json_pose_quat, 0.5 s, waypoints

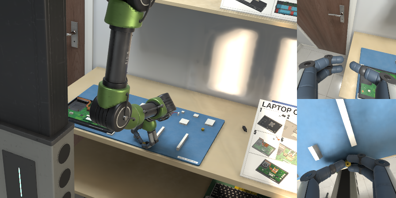R 351 -183 859, 1 5 -100, -24 -97 -5, 3, tips 0 -11 130, 12 9 131, -12 9 131. L 461 371 1152, 71 15 -68, 18 -98 -2, 12, tips 0 15 129, 12 -14 130, -12 -14 131. Base. Camera -997 -737 1854, 82 33 -47, 41 -91 7
{"right": {"position": [0.351, -0.183, 0.859], "rotation": [0.027, -0.992, 0.120, -0.004], "gripper": 0.003, "thumb": [0.000, -0.011, 0.130], "index": [0.012, 0.009, 0.131], "middle": [-0.012, 0.009, 0.131]}, "left": {"position": [0.461, 0.371, 1.152], "rotation": [0.046, -0.914, -0.079, -0.394], "gripper": 0.012, "thumb": [0.000, 0.015, 0.129], "index": [0.012, -0.014, 0.130], "middle": [-0.012, -0.014, 0.131]}, "base": [0.000, 0.000, 0.000]}

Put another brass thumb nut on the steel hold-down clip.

{"right": {"position": [0.354, -0.175, 0.882], "rotation": [0.028, -0.994, 0.107, -0.024], "gripper": 0.000, "thumb": [0.000, -0.007, 0.127], "index": [0.012, 0.007, 0.129], "middle": [-0.012, 0.007, 0.129]}, "left": {"position": [0.461, 0.370, 1.152], "middle": [-0.012, -0.014, 0.130]}}
